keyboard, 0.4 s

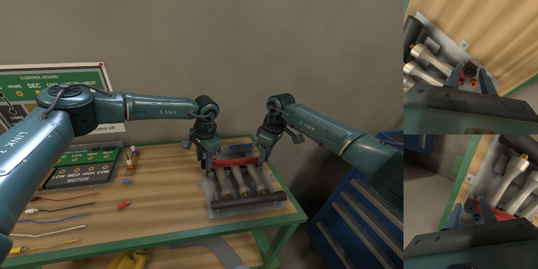R 234 422 452, 1 100 1, -68 1 -73, 40. L 9 418 420, -1 100 2, -60 -2 80, 40. Base. Head 12 36. Camera 493, 0 58 81, 100 0 0

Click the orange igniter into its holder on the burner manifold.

R> a1 r52 L> a18 r70 s2 k2 q12 j2
